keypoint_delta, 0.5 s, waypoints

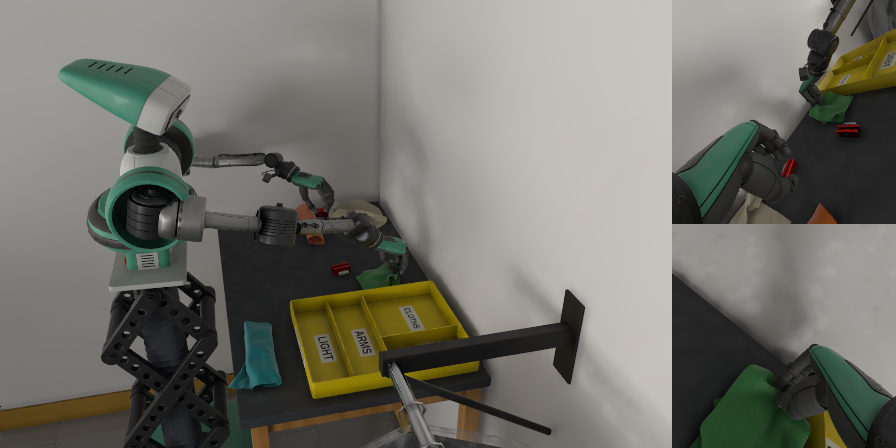R 156 1019 1639, 15 99 5, 95 -15 29, 1, tips 13 34 125, 22 49 125, 3 50 126, -13 48 122, -28 49 109. L -72 925 1862, 35 93 -14, -85 37 37, 28, tips 15 -25 124, 21 -68 126, 4 -68 126, -12 -69 122, -27 -71 109. Base. Camera 1069, -1 47 88, 100 3 0

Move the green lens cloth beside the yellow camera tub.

R520521505509499503501499500t504522492i498489496m501493497r500499500l500500500 L500500500496502502504498499t500500500i500500500m501500500r500500500l500501500 B500500500
